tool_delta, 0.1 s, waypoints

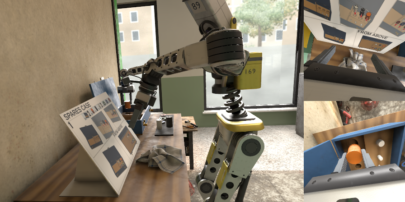R -192 289 1454, 0 100 0, 99 0 -10, 42. L -78 223 775, -42 91 4, 11 0 99, 110. Base. Camera 403, -1 19 98, 100 6 0

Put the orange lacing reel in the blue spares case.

R506497527501500500490 L499501499499500500500 B500500499
